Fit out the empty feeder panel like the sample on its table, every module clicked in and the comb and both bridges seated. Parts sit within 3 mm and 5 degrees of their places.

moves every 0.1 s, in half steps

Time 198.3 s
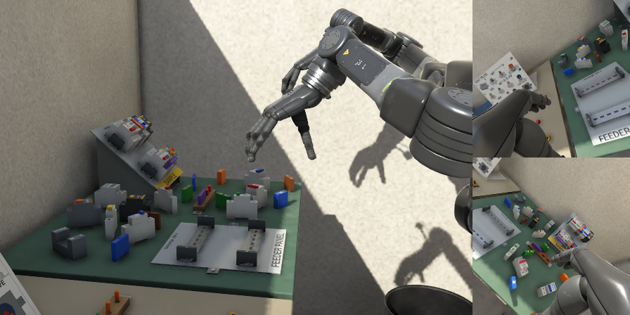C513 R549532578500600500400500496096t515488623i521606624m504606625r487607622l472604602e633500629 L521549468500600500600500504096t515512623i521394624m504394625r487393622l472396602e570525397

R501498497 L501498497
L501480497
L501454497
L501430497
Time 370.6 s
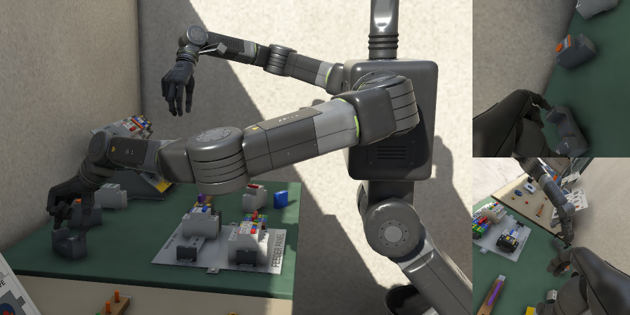C513 R461543577500600500466500406052t515513624i524580626m506580625r490540566l479539560e535509633 L406600492480595476578500437056t515501624i515404625m506457575r490460566l478461560e493545437

L501514497t500493500i500502500
L502508499t500494501i500506501
L502504499t500487501i500514501m500500497r500499498l501500498
Lt501479501i501523501r500500497
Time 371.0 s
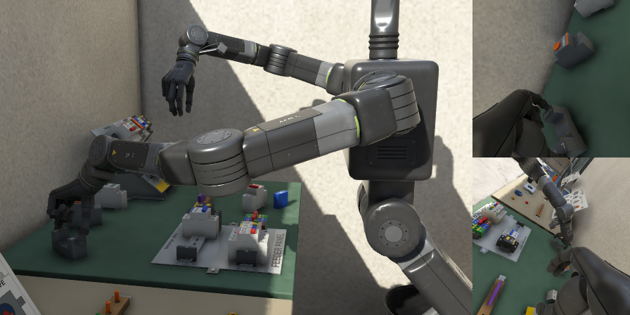C513 R462543577500600500466500406052t515513624i524580626m506580625r490540566l479539560e535509633 L406601492480595476578500437054t514500624i515406625m506457573r490460565l479461559e493546437

Lt502477500i501524500m500500497r500500497l501500497
Lt502476500m500500497r500500497
Lm500500497r500500497l501500498
L503498497m500500497r500500497l500500498
L503470497m500500497r500500497l500500498
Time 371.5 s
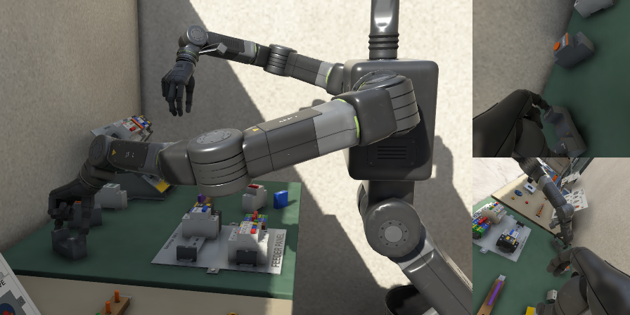C513 R461543577500600500466500406052t515513624i524580626m506580625r490540566l479539560e535509633 L406601492480595475578500437053t515500624i514407625m506457568r490460560l479461555e493546437

L503438497e496468491
L502410499m500500497r500499497l500499498e493454490
L504402500
L503400501i502523500m500500497l500499498
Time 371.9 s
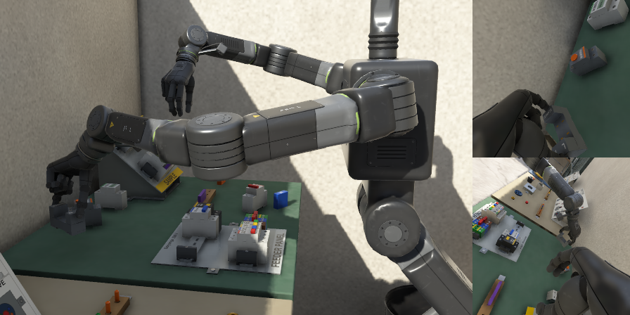C513 R461543577500600500466500406052t515513624i524580626m506580625r490540566l479539560e535509633 L406583492480595476578500437053t515500624i514407625m506457565r490459557l478460553e492538435

L503400501
L502402499m500499498r500499499l500499499
L504404500500504500500
L516408502500516500500
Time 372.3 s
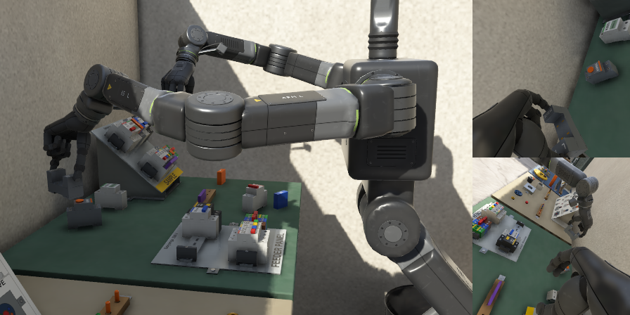C513 R461543577500600500466500406052t515513624i524580626m506580625r490540566l479539560e535509633 L407563492479595476576500435054t515500624i515407625m506456563r490458556l478459551e491530435

L532416504500530500500m500499500r499498499e507464480
L548434506500546500500
L559452505499558498500
L563472506499562498500
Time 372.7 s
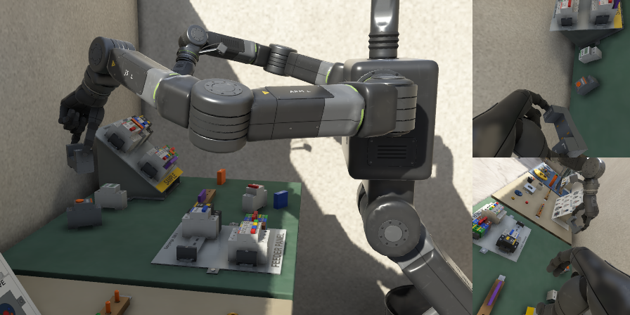C513 R461543577500600500466500406052t515513624i524580626m506580625r490540566l479539560e535509633 L416551494473595484550500413054t515500624i515407625m506455563r490457556l478458551e493525429

L561480507500562500500
L562488508500562500500
L562492508501564497500
L561496507501564497500
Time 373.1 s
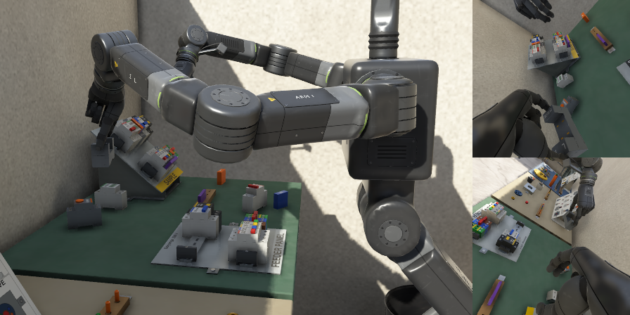C513 R461543577500600500466500406052t515513624i524580626m506580625r490540566l479539560e535509633 L429548496468595498507500400054t515500624i515407625m506455563r490457556l478458551e496527424

L560498507499564498500
L560500507499564498500e499506503
L560502509499564498500e498504505
L560502509499564498500
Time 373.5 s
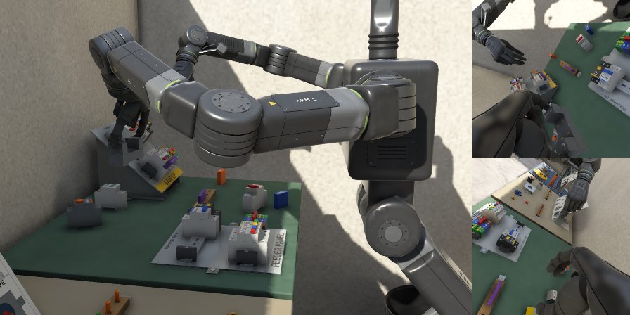C513 R461543577500600500466500406052t515513624i524580626m506580625r490540566l479539560e535509633 L441548498470595512461499408054t515500624i515407625m506455563r490457556l478458551e496529423

L560502509499562498500
L559504510499562498500
L558504508499562498500
L558502508499562498500
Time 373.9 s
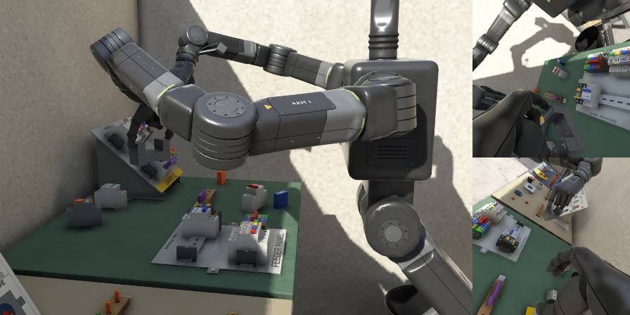C513 R461543577500600500466500406052t515513624i524580626m506580625r490540566l479539560e535509633 L453549500479595523425499434054t515500624i515407625m506455563r490457556l478458551e494531427

L559502510499564498500
L559504510499564498500e488498529
L559504510499564498500e490486524
L559502510500562500500e491472519
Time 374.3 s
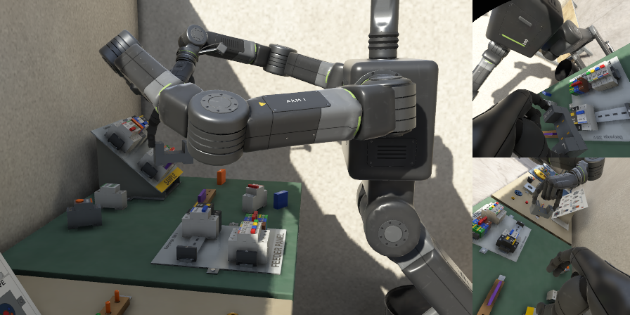C513 R461543577500600500466500406052t515513624i524580626m506580625r490540566l479539560e535509633 L466550503492595530403499475054t515500624i515407625m506455563r490457556l478458551e492530432

L556504509500560500500e492462517
L553516508497556499500e493466518
L544532507497548499500e495478515
L530548505500532500500e496500510
